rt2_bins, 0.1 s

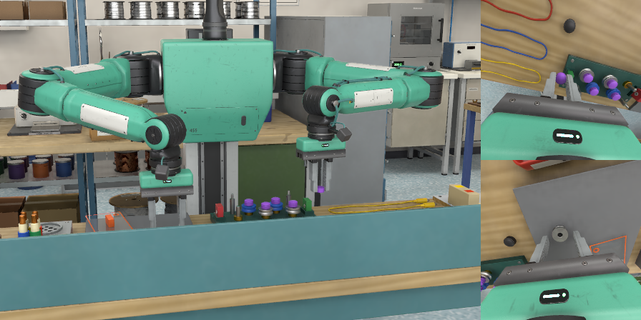R 650 -178 48, 0 0 -100, 6 -100 0, 50. L 534 198 88, 1 0 -100, 15 -99 0, 21. Base. Camera 1965 -222 500, -96 15 -23, 15 99 0

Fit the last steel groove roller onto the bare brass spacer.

0 127 129 124 128 128 128 138 128 128 128 128 128 128 255 128 128 128
